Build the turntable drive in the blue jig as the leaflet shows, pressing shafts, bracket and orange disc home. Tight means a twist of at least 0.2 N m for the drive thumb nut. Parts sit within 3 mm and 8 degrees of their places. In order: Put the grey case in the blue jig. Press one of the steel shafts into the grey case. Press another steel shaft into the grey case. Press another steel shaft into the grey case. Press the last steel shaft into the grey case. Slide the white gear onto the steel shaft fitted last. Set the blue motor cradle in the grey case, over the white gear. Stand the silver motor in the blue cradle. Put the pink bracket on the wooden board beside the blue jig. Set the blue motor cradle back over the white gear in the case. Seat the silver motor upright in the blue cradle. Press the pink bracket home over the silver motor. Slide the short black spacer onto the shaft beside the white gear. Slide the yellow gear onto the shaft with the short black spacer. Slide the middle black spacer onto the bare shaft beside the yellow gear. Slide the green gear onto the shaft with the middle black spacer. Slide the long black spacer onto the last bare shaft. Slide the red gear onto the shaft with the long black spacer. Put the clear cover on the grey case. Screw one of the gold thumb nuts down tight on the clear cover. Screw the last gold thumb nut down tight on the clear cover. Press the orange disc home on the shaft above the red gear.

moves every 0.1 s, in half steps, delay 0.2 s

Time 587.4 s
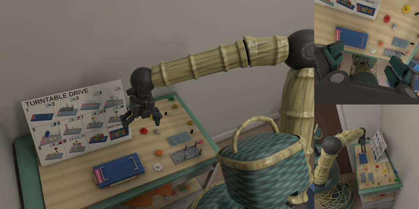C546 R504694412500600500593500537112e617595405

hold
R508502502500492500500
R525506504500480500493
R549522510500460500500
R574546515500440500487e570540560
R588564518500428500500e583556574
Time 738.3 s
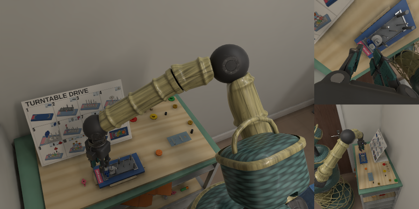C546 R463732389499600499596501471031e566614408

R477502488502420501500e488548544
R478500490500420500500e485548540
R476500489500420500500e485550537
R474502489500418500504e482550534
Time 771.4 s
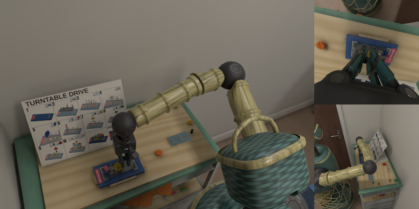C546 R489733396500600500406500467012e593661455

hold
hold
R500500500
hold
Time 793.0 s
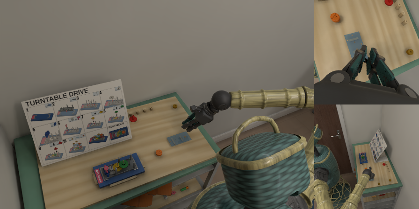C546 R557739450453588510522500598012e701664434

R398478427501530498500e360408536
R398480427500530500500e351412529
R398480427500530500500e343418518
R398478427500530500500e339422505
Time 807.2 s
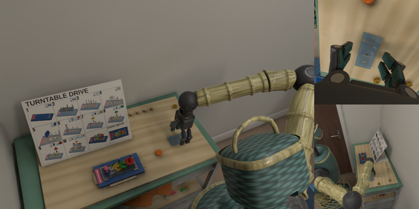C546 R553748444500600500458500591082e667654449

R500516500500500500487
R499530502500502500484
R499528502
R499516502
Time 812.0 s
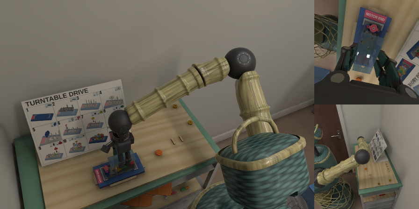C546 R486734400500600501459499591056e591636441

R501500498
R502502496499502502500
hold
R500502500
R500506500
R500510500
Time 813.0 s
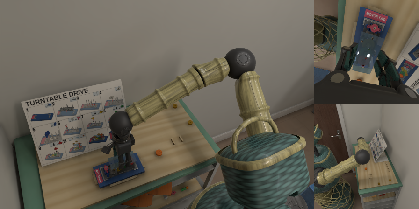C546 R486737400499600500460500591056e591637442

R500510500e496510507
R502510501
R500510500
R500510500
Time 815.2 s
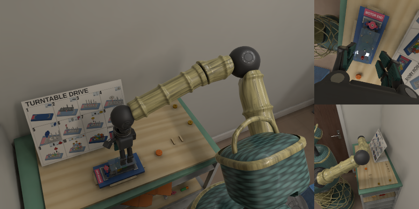C546 R489727405499600500458499591063e598634443

R564498605501492498500e590526530
R564500605501492498497e586526526
R562498604500492500500e584526520
R562498604500492500500e582526517
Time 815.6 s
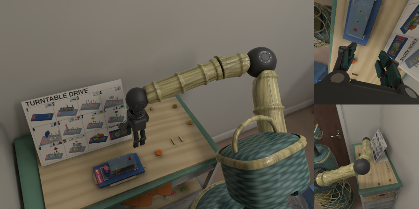C546 R503726427499600500453500588060e617639449

R564500605501492498500e577528514
R564500605501492498496e574528510
R562500604501492498500e569526507
R562498604503494499500e565526505
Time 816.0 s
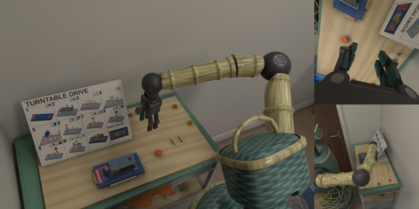C546 R517726449500600499447500585056e635645452

R562498604502494501500e562526504
R561498606500492500497e555526502
R561500606501492498500e546524502
R562500604503492499500e543522500
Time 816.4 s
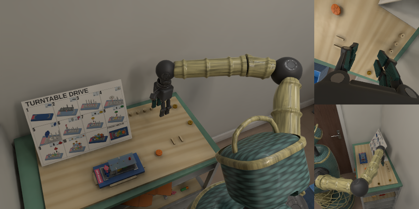C546 R531725472499600499443500582053e648652453

R562498604503492499500e538522500
R560504600503492499497e533526502
R554524590501494498500e524530506
R541550572500494500500
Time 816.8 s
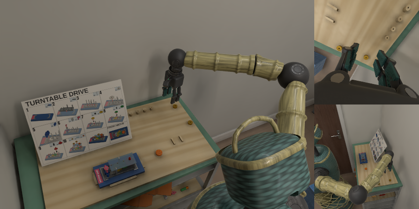C546 R545726494500600500438500579050e657657453

R521572541
R506584514e502538513
R497574501503500499500
R499556497
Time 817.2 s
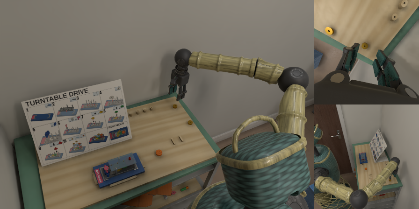C546 R551740504500600499436501577050e659665456

R499526497
hold
hold
hold
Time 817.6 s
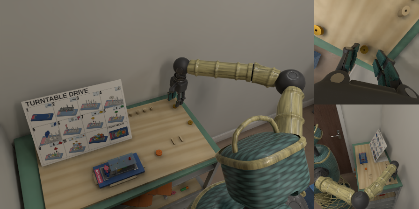C546 R551747504500600500436500577050e659667457

hold
R496498498
hold
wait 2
R503514490500500500488
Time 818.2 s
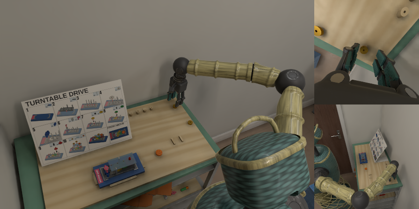C546 R551747504500600500436500577050e659667457

R506528480500500500484
R504530484
R501520494
R500510500e504510502
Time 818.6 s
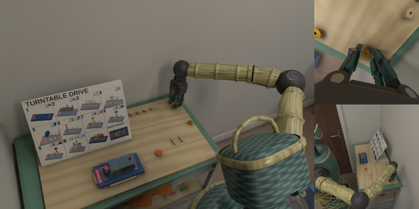C546 R551752501500600500436500577034e660668457

hold
hold
hold
R498500499500500500481
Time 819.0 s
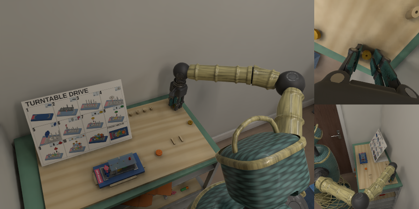C546 R551753501500600500436500577034e660669457

hold
hold
hold
hold
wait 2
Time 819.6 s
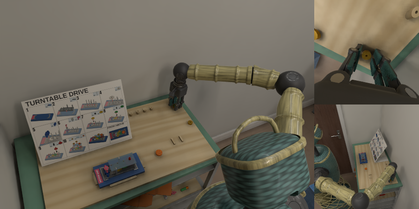C546 R551753501500600500436500577023e660670457

hold
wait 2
R499476497500500500490
R494452490
R478446465500498500500e494476494
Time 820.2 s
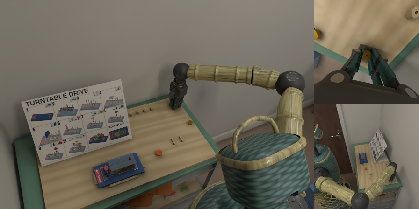C546 R551753501500600500436500577022e660669457

R461460438501496498500e483478498
R446472414501494498500e471474498
R437478401500492500500e462472500
R434482394498492499500e456474501
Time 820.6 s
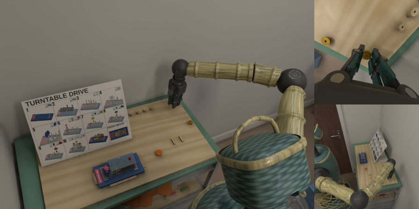C546 R544743490500600501434500575022e657663456

R432484393497492501500e449476502
R433486396499494502500e447476501
R433484396500494500500e441474500
R434484394498492499500e435474499
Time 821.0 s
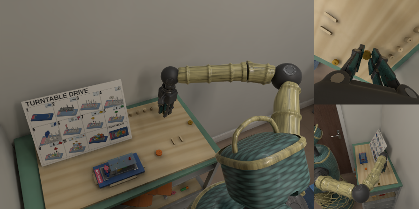C546 R529739467500600501430500572022e647657456

R434484394498492499500e431474497
R433484396499492502500e430474494
R433484396499492502500e423474491
R434484394498492499500e420476489
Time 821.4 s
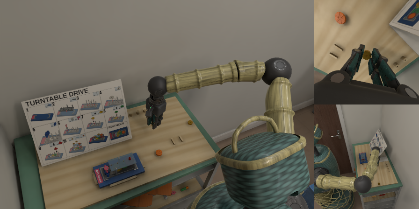C546 R517736448501600501427500568022e631651455

R434484394498494499500e414476486
R433484396500494500500e414476483
R433484396499492502500e412476478
R435484397499492502500e411480475
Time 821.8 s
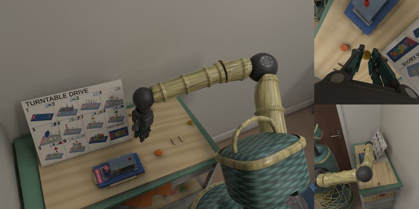C546 R502733425501600501423500564022e613645452

R435484397499492502500e410480470
R434486399500494500500e407482466
R438490403500494500500e411486466
R460512435
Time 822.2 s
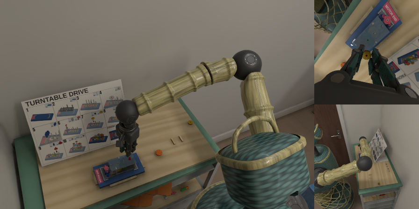C546 R488729403500600501419500559022e593641445

R480530469497498501500
R495526493497498501500
R500510500
hold
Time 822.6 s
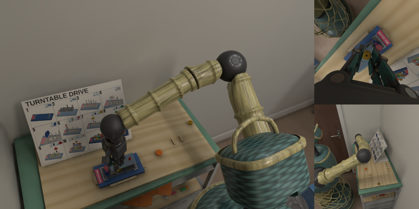C546 R480733391501600500418500557022e583641442

hold
hold
hold
hold
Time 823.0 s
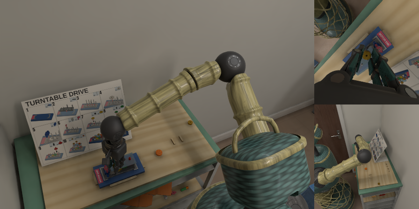C546 R480733391500600500418500557022e583641442

R501500503
hold
hold
hold
Re500516509
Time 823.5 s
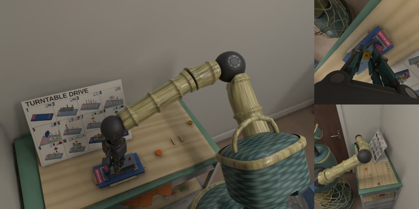C546 R481733392500600500418500557022e584641442

Re501540523
R500500500e499558531
Re498566533
R499500497e496566529
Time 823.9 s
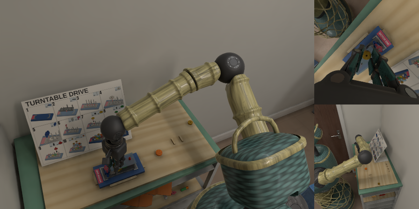C546 R481733392500600500418500557022e584649446

Re495566527
Re496566525
Re495566522
Re493570521
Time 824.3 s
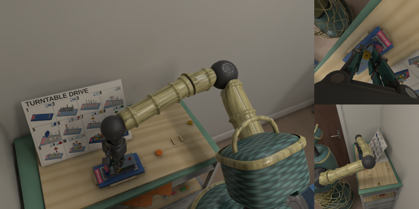C546 R481733391500600500418500557022e583663452

Re491572518
R498500499e490572515
Re493550510
hold
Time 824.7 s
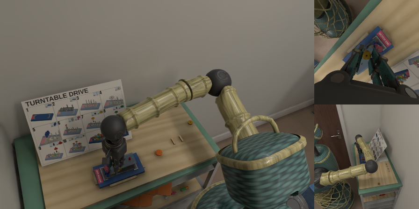C546 R481733391500600500418500557022e581678456

hold
R501500498
hold
hold
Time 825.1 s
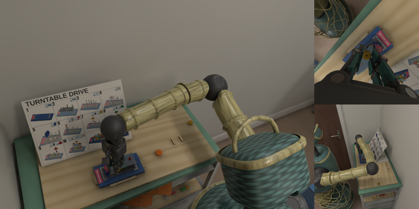C546 R481733391501600500418500557022e580680457

R500500500
R500502500
R502504501499502502500
R502506501
R500508500
R498510499
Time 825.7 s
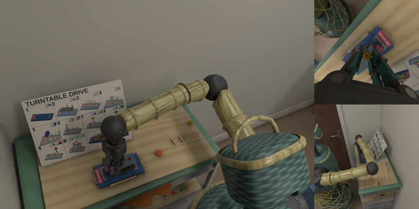C546 R481734392500600500418500558022e581681457

R500510500
R500508500
R500508500
R500500500
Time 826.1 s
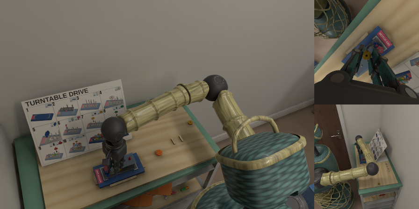C546 R481736392500600500418500558022e581681457

hold
hold
hold
hold
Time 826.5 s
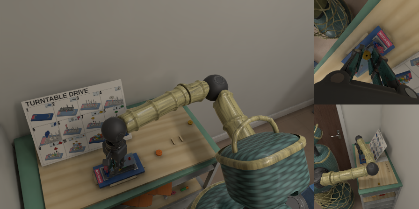C546 R481736392500600500418500558022e581681457

hold
R500500500500542500500e499490497
R500500500501584498500e500476496
R500500500500602500500e501472494
R500500500500602500500e504468493
R500500500498604499500e504468493
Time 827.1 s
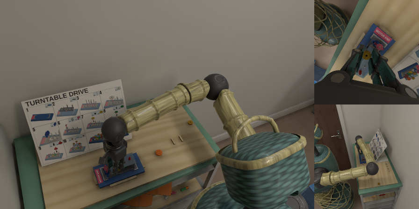C546 R481736392500600501456499590022e582677456

R500500500498606499500e504468493
R500500500500608500500e504468493
R501500498500608500500e503466490
R501500498500608500500e503466490
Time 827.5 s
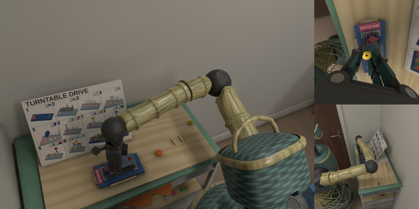C546 R481736392500600500531500595022e582670455

R500500500498608499500e504464488
R500500500498608499500e503458486
R500500500500608500500e503460486
R500500500500608500500e501460485
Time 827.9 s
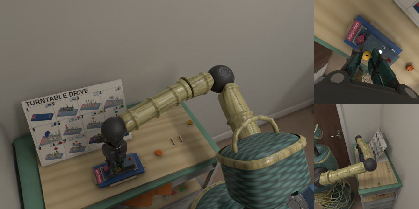C546 R481736392500600500585500552022e583662452

R500500500500608500500e500458482
R500502500501608498500e500454479
R500502500501606498500e501454478
R500502500500572500500
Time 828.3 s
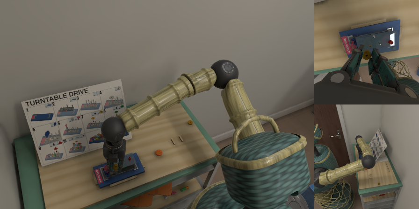C546 R481736392500600500597500475022e583653448

R500502500500530500500
hold
hold
R500500500
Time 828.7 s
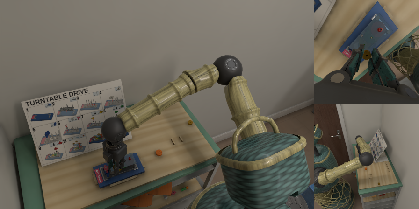C546 R481735392500600500578500437022e583648446

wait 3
R500500500500500500510
R500500500500500500509
R498500499
hold
hold
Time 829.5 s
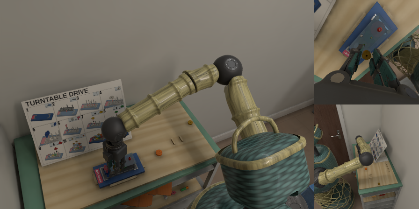C546 R481736392500600500578500437031e583648446

R500500500500472500500
R500498500500428500500e499532515
R500498500500400500500e499548522
R500500500500390500500e498550521
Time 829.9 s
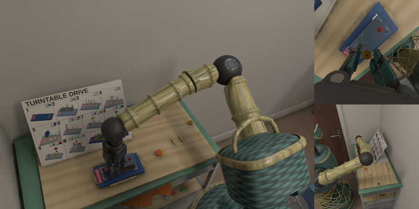C546 R481735391500600500591500458031e583651447

R500500500500390500500e497546519
R500500500502392501500e498542517
R500502500500396500500e497538514
R501500498500396500500e495540513
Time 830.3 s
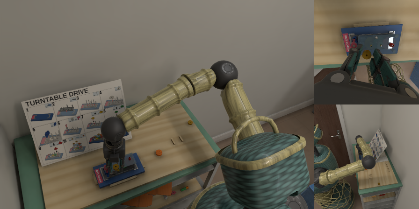C546 R481735392500600500593500536031e583661452

R501500498500396500500e496538512
R500500500500396500500e496540512
R500500500500396500500e497536510
R498500499500396500500e496530507
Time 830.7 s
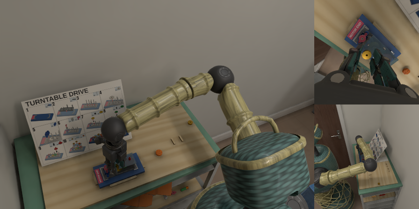C546 R481735391500600500542500591031e582669454

R500500500500396500500e496532507
R500500500500394500500e496532507
R500500500500394500500e496532507
R499500497500396500500e494532506
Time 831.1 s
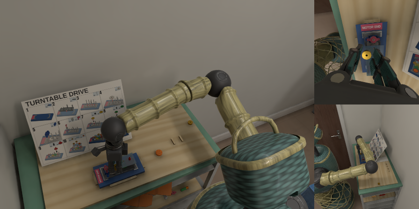C546 R481735392500600500466500594031e582676456

R501500498500396500500e497528505
R500502500502396501500e496524503
R500500500502394501500e496524503
R500498500500394500500e495524502
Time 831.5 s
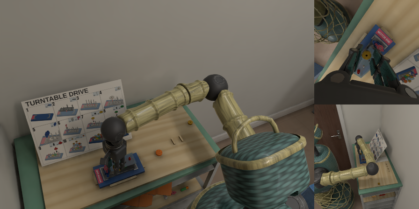C546 R481736392500600500410500544031e581683457

R500500500500396500500e495524502
R500502500500396500500e495524502
R500500500500396500500e496524503
R499500497500396500500e496524503
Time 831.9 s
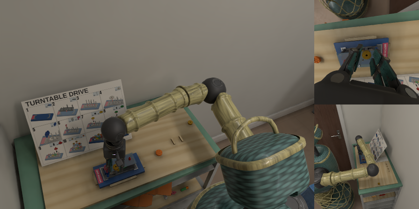C546 R481736392500600500403500477031e580688458

R501500498500396500500e496520500
R500500500500396500500e497518501
R500500500500394500500e496518500
R500500500500394500500e494518499
